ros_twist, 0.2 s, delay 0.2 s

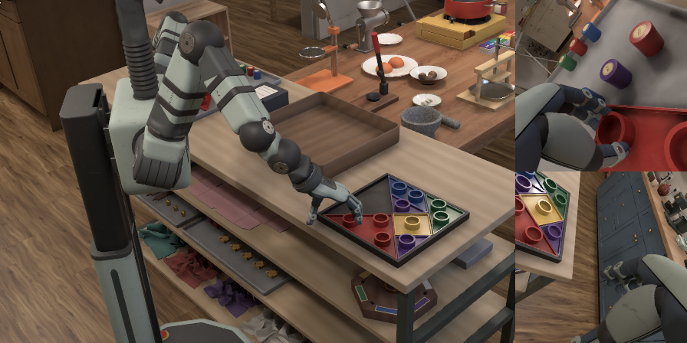R 433 -357 205, 0 0 -100, 100 0 0, 81, tips 13 -10 103, 18 89 104, 3 90 105, -11 90 102. L 170 769 29, 2 2 -100, -75 -66 -3, 30, tips 16 -22 105, 22 -66 106, 2 -63 105, -8 -34 56. Base. Camera 225 -1462 1039, 4 85 -53, 99 -10 -9

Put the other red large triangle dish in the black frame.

right_twist: {linear: {x: 0.000, y: 0.000, z: 0.000}, angular: {x: 0.00, y: 0.00, z: 0.00}}
right_gripper: {position: 0.081}
right_thumb: {thumb_x: 0.000, thumb_y: 0.000, thumb_z: 0.000}
right_index: {index_x: 0.000, index_y: 0.000, index_z: 0.000}
right_middle: {middle_x: 0.000, middle_y: 0.000, middle_z: 0.000}
right_ring: {ring_x: 0.000, ring_y: 0.000, ring_z: 0.000}
left_twist: {linear: {x: -0.003, y: -0.001, z: 0.099}, angular: {x: 0.00, y: 0.00, z: 0.00}}
left_gripper: {position: 0.015}
left_thumb: {thumb_x: 0.000, thumb_y: 0.000, thumb_z: 0.000}
left_index: {index_x: 0.000, index_y: 0.000, index_z: 0.000}
left_middle: {middle_x: 0.000, middle_y: 0.000, middle_z: 0.000}
left_ring: {ring_x: 0.000, ring_y: 0.000, ring_z: 0.000}
cmd_vel: {linear: {x: 0.000, y: 0.000}, angular: {z: 0.00}}
